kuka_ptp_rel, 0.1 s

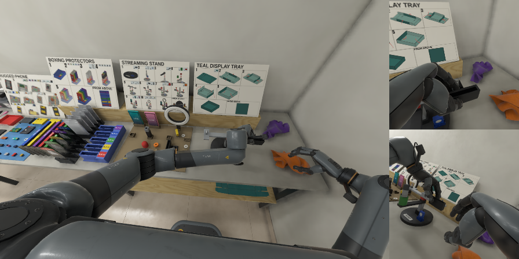R joints -11 14 41 113 84 -83 -42, 430 -404 182, 32 50 -81, 82 28 49, 36, tips 17 20 124, 26 73 125, 6 73 125, -15 73 121. L joints 47 7 -71 82 5 -54 105, 542 -242 169, 4 -57 -82, -100 -1 -5, 17, tips 17 -28 124, 25 -61 125, 6 -61 125, -14 -43 56. Torso joints 758. Head 6 50. Camera 127 8 709, 64 7 -77, 10 -99 0

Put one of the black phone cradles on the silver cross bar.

R: GRIP(36.1)
L: PTP_REL {A1 0.19, A2 0.07, A3 0.26, A4 0.48, A5 0.32, A6 -0.49, A7 -0.26}
L: GRIP(23.2)
L: SET_thumb({thumb_x -0.1, thumb_y 3.2, thumb_z 0.4})
L: SET_index({index_x 0.6, index_y -4.2, index_z 0.3})
L: SET_middle({middle_x 0.0, middle_y -4.2, middle_z 0.4})
L: SET_ring({ring_x -0.1, ring_y 0.1, ring_z 1.7})
